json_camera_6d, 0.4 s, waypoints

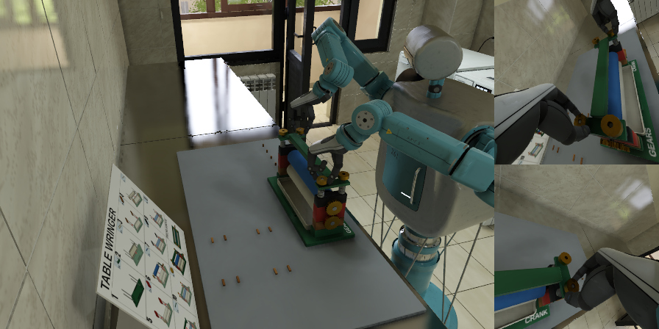R 176 -118 1197, 2 87 49, -83 -26 49, 12, tips 13 28 124, 15 65 125, 6 43 69. L 194 34 933, 3 87 50, 83 26 -50, 11, tips 17 -28 124, 15 -65 124, 6 -43 69. Base. Camera 713, -2 -87 -50
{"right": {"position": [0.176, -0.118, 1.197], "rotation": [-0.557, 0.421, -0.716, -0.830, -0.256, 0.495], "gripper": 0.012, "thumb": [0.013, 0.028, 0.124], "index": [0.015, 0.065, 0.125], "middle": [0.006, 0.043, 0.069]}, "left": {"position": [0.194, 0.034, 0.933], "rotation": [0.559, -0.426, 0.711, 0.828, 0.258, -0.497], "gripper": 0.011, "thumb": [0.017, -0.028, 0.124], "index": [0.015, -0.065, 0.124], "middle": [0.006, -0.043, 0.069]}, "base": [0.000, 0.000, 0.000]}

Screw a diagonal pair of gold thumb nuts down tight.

{"right": {"position": [0.175, -0.118, 1.197], "rotation": [-0.988, 0.097, -0.123, -0.155, -0.490, 0.858], "gripper": 0.000, "thumb": [0.018, 0.044, 0.119], "index": [0.018, 0.049, 0.120], "middle": [0.006, 0.043, 0.064]}, "left": {"position": [0.193, 0.034, 0.933], "rotation": [0.987, -0.100, 0.124, 0.157, 0.490, -0.857], "gripper": 0.000, "thumb": [0.016, -0.045, 0.119], "index": [0.018, -0.050, 0.120], "middle": [0.006, -0.043, 0.065]}, "base": [0.000, 0.000, 0.000]}
